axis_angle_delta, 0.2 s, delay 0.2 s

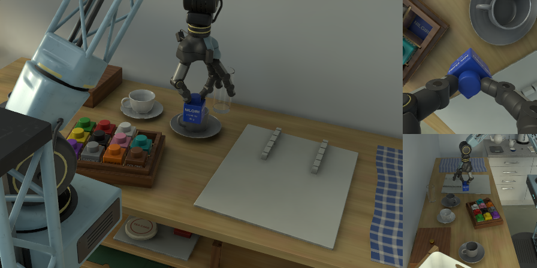R 681 -49 196, 1 -1 -100, 82 -58 1, 26, tips 0 -26 175, 30 98 175, 0 23 177, -30 101 174. Base. Camera -494 -529 849, 79 31 -53, 40 -91 7

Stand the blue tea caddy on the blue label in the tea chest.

position: -5.8 10.1 -0.5; rotation: 0.01 -0.01 1.00 7.5; gripper: 1.1; thumb: 0.0 1.0 -0.3; index: 0.0 -0.3 0.1; middle: 0.0 -1.5 -0.5; ring: 0.0 -0.6 0.3
base: 0.0 0.0 0.0
